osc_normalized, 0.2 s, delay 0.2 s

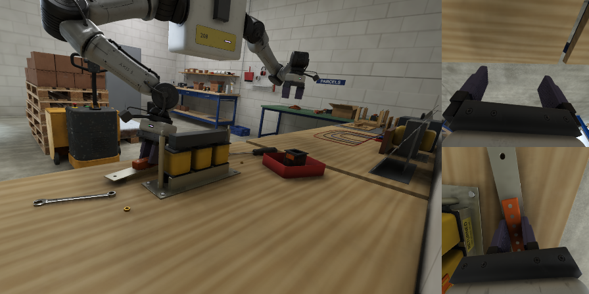R 384 -385 34, 13 -28 -95, -91 -41 0, 24. L 249 373 228, 0 0 -100, 0 -100 0, 94. Base. Camera 962 -583 252, -77 58 -27, 58 81 10

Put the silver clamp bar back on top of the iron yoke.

[0.002, 0.002, 0.109, 0.001, 0.002, -0.020, 1.00, 0.000, 0.000, 0.000, 0.000, 0.000, 0.000, -1.00, 0.000, 0.000, 0.000]
